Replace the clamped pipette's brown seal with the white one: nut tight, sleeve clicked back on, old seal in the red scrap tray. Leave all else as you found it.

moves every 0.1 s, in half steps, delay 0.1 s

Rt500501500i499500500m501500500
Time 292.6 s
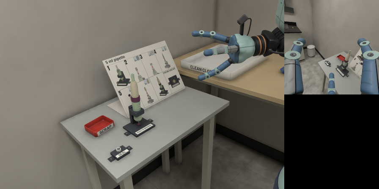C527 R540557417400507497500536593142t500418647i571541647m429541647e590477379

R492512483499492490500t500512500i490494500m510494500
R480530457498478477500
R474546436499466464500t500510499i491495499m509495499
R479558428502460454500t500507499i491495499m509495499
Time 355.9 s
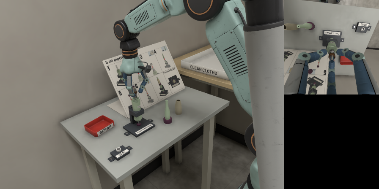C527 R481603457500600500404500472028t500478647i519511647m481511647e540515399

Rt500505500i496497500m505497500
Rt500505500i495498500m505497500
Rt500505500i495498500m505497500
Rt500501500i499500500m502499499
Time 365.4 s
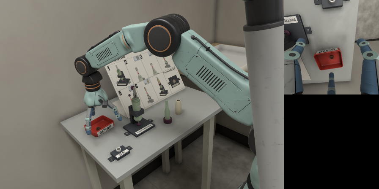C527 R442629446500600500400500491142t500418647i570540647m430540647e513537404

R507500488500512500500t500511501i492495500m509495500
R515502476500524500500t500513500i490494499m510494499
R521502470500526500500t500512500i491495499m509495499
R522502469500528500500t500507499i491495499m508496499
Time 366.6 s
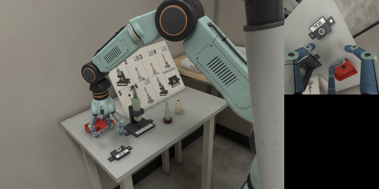C527 R453630430500600500409500542082t500445647i538523646m459523646e522525396

R520504468498528499500t500509499i490494490m511494488
R520504468500528500500t500512493i491494494m510495492
R521508470500526500500t500512489i493496498m509495496
R519512474500526500500t500512488m504498499
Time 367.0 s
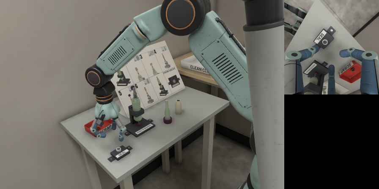C527 R458631423500600500421500561053t500457645i525515633m473515634e525521393

R518520476500522500500t500511492m504497499
R513526480500518500500t500508496
R508532486498512499500t500506499
R504534493498506499500t500501501m501500500
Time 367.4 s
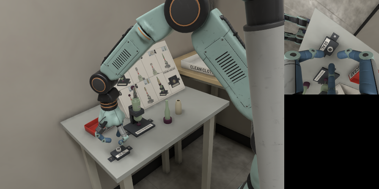C527 R462635417500600501433499574035t500472633i521512632m479512633e526520392

R501530498t500499501i492495496m508496496
R501520498t500502499i500499500m501500500
R500510500t500503499i501501501
hold
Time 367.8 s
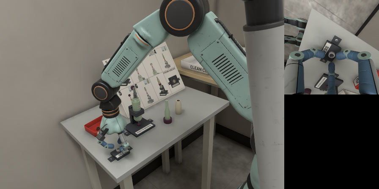C527 R462641416500600500435500576027t500474633i517510631m483510631e524522393

R500502500m498501501
hold
hold
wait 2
R501510503
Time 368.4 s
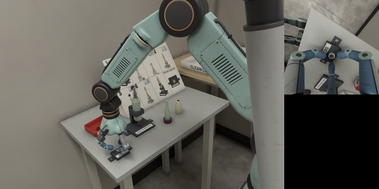C527 R462642416500600500435500576031t500476633i520512633m480512633e523522393

R502520504
R502522501
R500518500
hold
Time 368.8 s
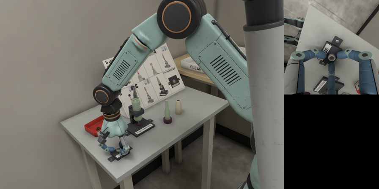C527 R462645417500600500435500576031t500476633i520512633m480512633e522524394

hold
Rt500505500i496497500m504498500
hold
R500502500t500505500i496497500m504498500
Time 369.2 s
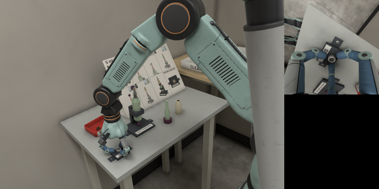C527 R462646417500600500435500576026t500479633i518511632m482511633e521524394

Rt500504500i496498500m504497500
Rt500503500i496498500m504498500
Rt500503500i496498500m504498500
Rt500499500i499500500m501500500
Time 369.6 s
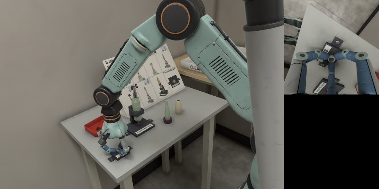C527 R462646417500600500435500576016t500484633i514508633m486508633e521524394

Rt500501499i497499498m503498498
Rt500502498i496498497m504497497
R500494500m504498497
R500486500t500503499m504498498
R500482500t500503499i496498498
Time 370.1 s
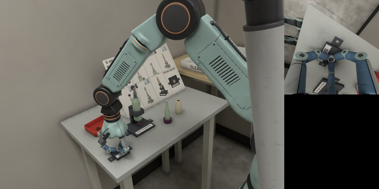C527 R462645417500600500435500576015t500484632i513508632m486507632e522524394

R500480500
R500472500500496500500
R500460500500490500500m505498498
R500436500500480500500
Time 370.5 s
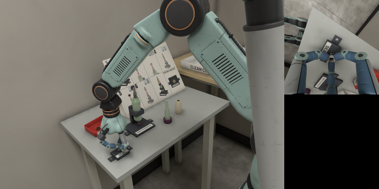C527 R463640417500600500433500574015t500484632i513508632m486507632e524522393

R500414500500472500500
R500398500500468500500
R501394503500466500500
R504390512500460500500
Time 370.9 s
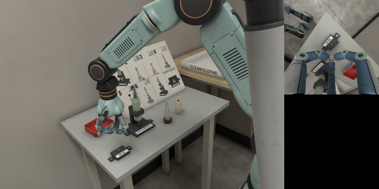C527 R463620417500600500418500558015t500484632i513508632m487507632e532516389

R512396526501458498500
R520410548501454498500
R529428567498450499500
R537452584498450499500
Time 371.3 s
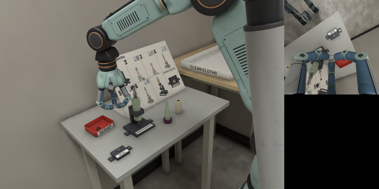C527 R466599424500600500404499527015t500484632i513508632m487507632e540511387

R542472592501452498500
R544482596501454498500
R542490595500456500500
R539504585502462501500
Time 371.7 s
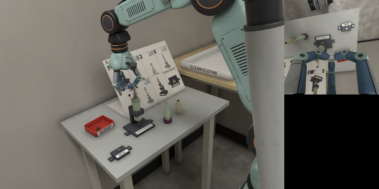C527 R475592444500600500400500492015t500484632i513508632m487507632e542512391

R532518569503468499500
R518524539501482498500i497497498m504498497
R506526513501494498500
R502518501
